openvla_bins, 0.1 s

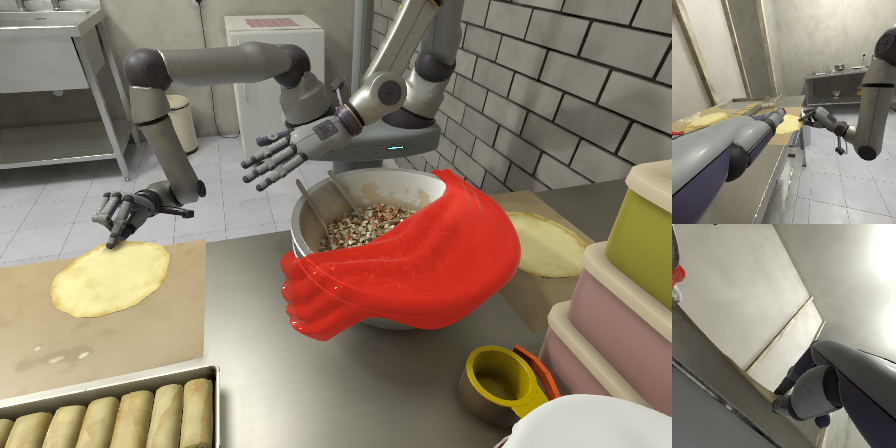R -442 36 736, -13 80 -58, 6 -58 -81, 0, tips 17 43 138, 23 55 138, 6 37 97, -11 29 80. L -101 -112 788, -49 56 67, 66 -27 70, 34, tips 61 -114 82, 33 -159 106, 6 -170 111, -22 -162 105. Camera 486, 2 -80 -60

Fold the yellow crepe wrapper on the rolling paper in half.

128 127 127 136 126 131 0 128 128 128 128 128 128 128 128 128 128 128 127 128 128 128 128 128 128 82 128 128 128 128 128 128 128 128 128 128 128 128
